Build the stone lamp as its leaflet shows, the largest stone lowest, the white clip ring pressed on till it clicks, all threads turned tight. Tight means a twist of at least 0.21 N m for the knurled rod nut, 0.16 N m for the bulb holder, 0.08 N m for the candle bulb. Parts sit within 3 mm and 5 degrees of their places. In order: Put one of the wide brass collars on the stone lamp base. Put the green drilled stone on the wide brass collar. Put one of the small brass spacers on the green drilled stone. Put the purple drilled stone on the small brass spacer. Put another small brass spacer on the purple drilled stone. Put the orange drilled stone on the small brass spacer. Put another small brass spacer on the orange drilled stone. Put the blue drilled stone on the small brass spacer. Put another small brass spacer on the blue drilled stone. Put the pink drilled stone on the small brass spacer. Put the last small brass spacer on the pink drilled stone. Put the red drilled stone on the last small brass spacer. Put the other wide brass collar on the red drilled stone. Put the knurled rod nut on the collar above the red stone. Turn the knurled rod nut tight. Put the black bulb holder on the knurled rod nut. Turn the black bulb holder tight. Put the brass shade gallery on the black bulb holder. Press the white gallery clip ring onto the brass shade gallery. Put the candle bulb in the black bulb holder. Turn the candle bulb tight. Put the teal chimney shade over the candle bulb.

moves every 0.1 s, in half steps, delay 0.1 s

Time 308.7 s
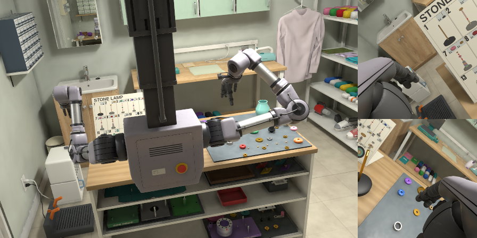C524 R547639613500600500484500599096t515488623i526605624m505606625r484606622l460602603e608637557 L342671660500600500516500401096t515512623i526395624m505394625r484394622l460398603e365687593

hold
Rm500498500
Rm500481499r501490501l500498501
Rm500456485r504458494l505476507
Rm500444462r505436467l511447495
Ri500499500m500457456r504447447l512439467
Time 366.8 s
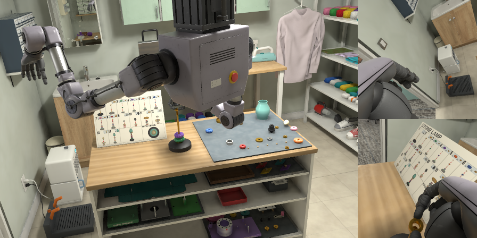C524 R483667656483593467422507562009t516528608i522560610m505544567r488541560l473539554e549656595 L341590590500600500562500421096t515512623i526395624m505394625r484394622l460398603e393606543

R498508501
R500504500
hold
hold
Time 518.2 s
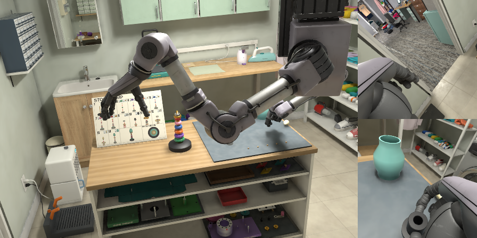C524 R614704676470593521568505574011t515527608i522563609m505544564r488541557l472539552e681622631 L450590473500600500598500480096t515512623i526395624m505394625r484394622l460398603e520606471

R404464492500440500500m500501499r500501499l500501499
R399464492501438502500
R400464494499438503500
R400464494499438503500
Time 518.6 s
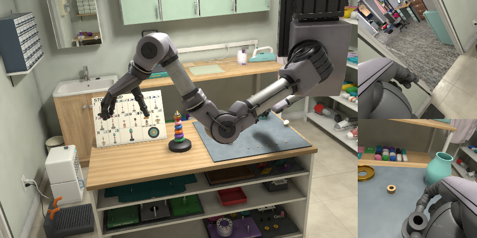C524 R593697674463593506530505595012t515528608i522563609m505545562r488543556l472540551e679622636 L450590473500600500598500480096t515512623i526395624m505394625r484394622l460398603e520606471

R400464494501440502500
R400464494501440502500
R400462494498440501500
R398462495498438501500
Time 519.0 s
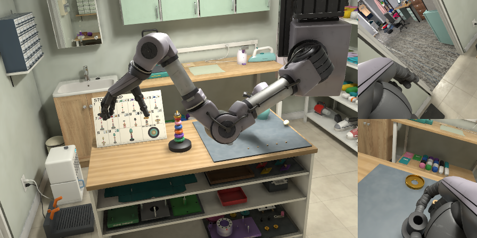C524 R572689672463593490486505599012t515528608i522563609m505545562r488543555l472540551e672620649 L450590473500600500598500480096t515512623i526395624m505394625r484394622l460398603e520606471

R399462492498438501500
R402464493499440503500
R398464495501440502500
R398466495500442500500
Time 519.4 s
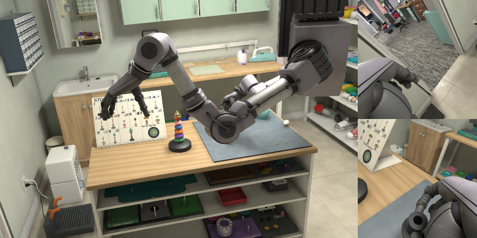C524 R551681670472592474443506582012t515528608i522563609m505545562r488543555l472540551e659618664 L450590473500600500598500480096t515512623i526395624m505394625r484394622l460398603e520606471

R397464493500442500500
R399464492500440500500
R399464492500440500500
R398462490499440503500
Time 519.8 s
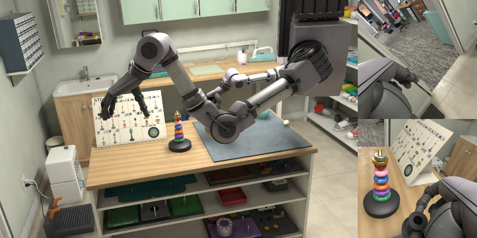C524 R529674668485592464414506550012t515528608i522563609m505545562r488543555l472540551e640627666 L450590473500600500598500480096t515512623i526395624m505394625r484394622l460398603e520606471

R398462490501438502500
R396462489501438502500
R393460488501438502500
R397462488500440500500
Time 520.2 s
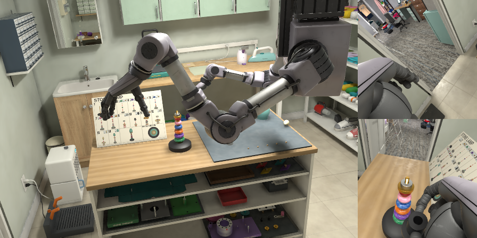C524 R508666666502592461400505508012t515528608i522563609m505545562r488543555l472540551e608636660 L450590473500600500598500480096t515512623i526395624m505394625r484394622l460398603e520606471

R400462489501442502500
R409464490501446502500
R421470491503454501500
R437476492503464501500
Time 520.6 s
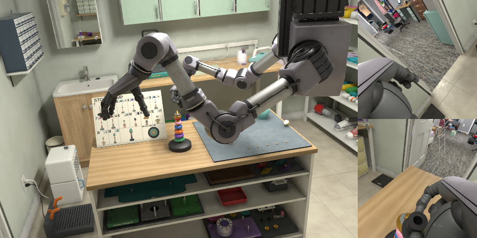C524 R488659663517592464406504466012t515528608i522563609m505545562r488543555l472540551e571626652 L450590473500600500598500480096t515512623i526395624m505394625r484394622l460398603e520606471

R452482496503472501500
R472490498502482499500
R488494499
R500502500
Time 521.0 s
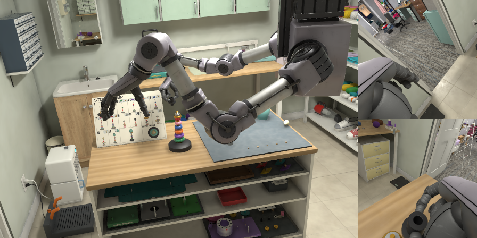C524 R477654662525592469416504445012t515528608i522563609m505545562r488543555l472540551e549603647 L450590473500600500598500480096t515512623i526395624m505394625r484394622l460398603e520606471

hold
hold
hold
hold
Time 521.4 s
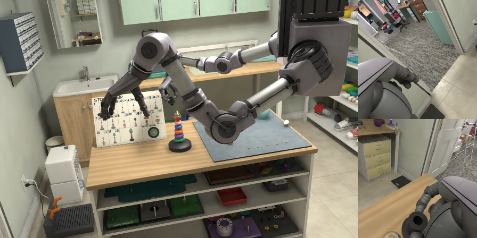C524 R477655662525592469416504446012t515528608i522563609m505545562r488543555l472540551e550603647 L450590473500600500598500480096t515512623i526395624m505394625r484394622l460398603e520606471

R501502502
hold
hold
hold
R513506485
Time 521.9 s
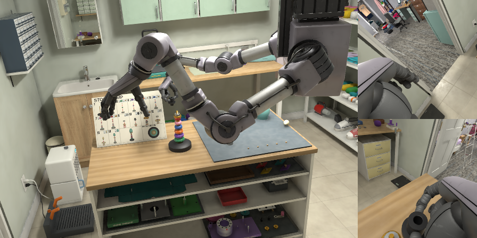C524 R477655662525592469416504446012t515528608i522563609m505545562r488543555l472540551e550603647 L450590473500600500598500480096t515512623i526395624m505394625r484394622l460398603e520606471

R528514469
R536524463500498500500
R525522473
R513514485
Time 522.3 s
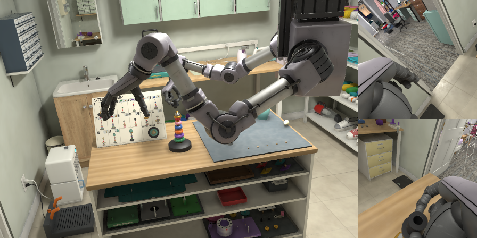C524 R482658657524592470417504445012t515528608i522563609m505545562r488543555l472540551e557617646 L450590473500600500598500480096t515512623i526395624m505394625r484394622l460398603e520606471

hold
R500500500
hold
hold
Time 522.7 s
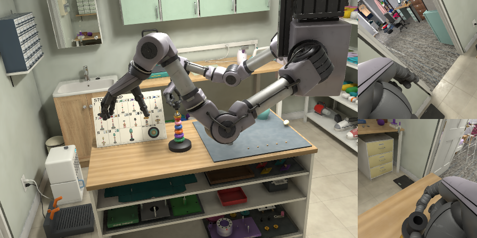C524 R483659656525592470417504445012t515528608i522563609m505545562r488543555l472540551e559620645 L450590473500600500598500480096t515512623i526395624m505394625r484394622l460398603e520606471

R500502500497500499500
R500508500
R501510502
R500512500
